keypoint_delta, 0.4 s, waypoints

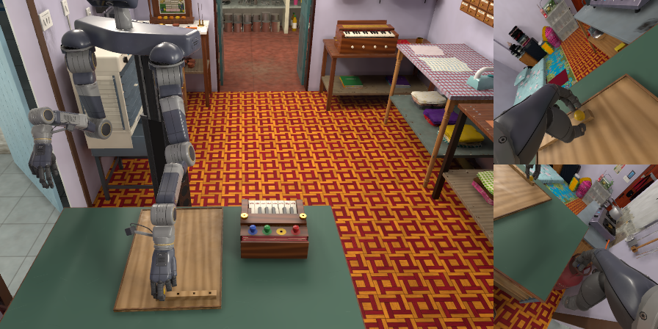R -738 892 1211, 0 100 0, 11 0 -99, 64, tips 15 7 125, 24 86 125, 6 86 125, -10 40 66, -22 39 59. L -266 1013 799, 0 100 1, -3 -1 100, 32, tips 15 -23 124, 24 -70 126, 6 -71 125, -10 -40 66, -22 -39 60. Base. Camera 1890, 0 56 83, 100 0 0

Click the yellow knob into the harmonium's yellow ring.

R500500500500500505501500496t500500500i500500500m500500500r500500500l500500500 L500500499501500491500500510t500496500i500506500m500505500r500500500l500499499 B500500500
